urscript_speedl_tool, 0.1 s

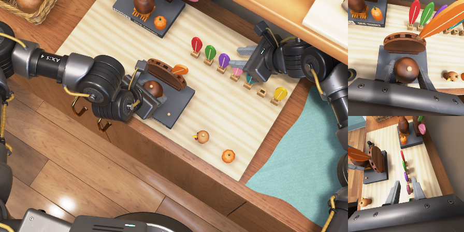R 176 1139 490, -55 77 34, 53 1 85, 30. L -42 1193 416, 39 82 42, 74 0 -67, 56. Camera 1278, 1 96 28, 100 -1 0

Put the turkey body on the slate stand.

speedl(in_tool([0.000, 0.000, 0.000, 0.00, 0.00, 0.00]), a=5) # right
rq_move(185) # right
speedl(in_tool([-0.014, 0.001, 0.011, 0.00, 0.00, 0.00]), a=5) # left
rq_move(148) # left
